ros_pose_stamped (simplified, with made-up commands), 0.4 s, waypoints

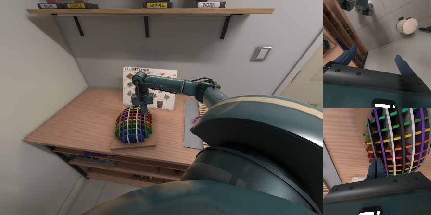R 499 -330 141, 0 -1 -100, 64 77 -1, 3. L 270 330 458, 1 0 -100, 0 100 0, 110. Base. Head -45 41. Camera 89 -60 586, 54 -54 -65, -71 -71 0
right_pose: {position: {x: 0.4992, y: -0.3296, z: 0.1405}, orientation: {x: 0.342, y: 0.940, z: -0.005, w: 0.002}}
right_gripper: {position: 0.0029}
left_pose: {position: {x: 0.2704, y: 0.3304, z: 0.4580}, orientation: {x: 0.000, y: 1.000, z: 0.001, w: 0.004}}
left_gripper: {position: 0.1100}
base: {forward: 0.0000, left: 0.0000, turn_left: 0.000}
head: {pan: -0.784, tilt: 0.707}

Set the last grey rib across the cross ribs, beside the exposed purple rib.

right_pose: {position: {x: 0.4993, y: -0.3293, z: 0.1389}, orientation: {x: 0.342, y: 0.940, z: -0.005, w: 0.002}}
right_gripper: {position: 0.0178}
left_pose: {position: {x: 0.2715, y: 0.3309, z: 0.4577}, orientation: {x: 0.000, y: 1.000, z: 0.000, w: 0.000}}
base: {forward: 0.0001, left: 0.0000, turn_left: 0.000}
head: {pan: -0.781, tilt: 0.706}
